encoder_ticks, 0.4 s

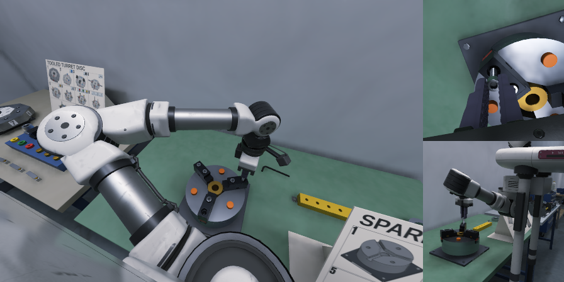R joints -78 111 74 137 64 85 -149, 545 17 197, 0 0 -100, -100 5 0, 13. Torso joints 668. Base. Camera 247 29 614, 67 25 -70, 35 -94 0
1166,3313,2890,3609,2781,3014,354,13,668,0,0,2048

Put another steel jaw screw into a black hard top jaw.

1167,3310,2903,3615,2793,3006,351,0,668,0,0,2048
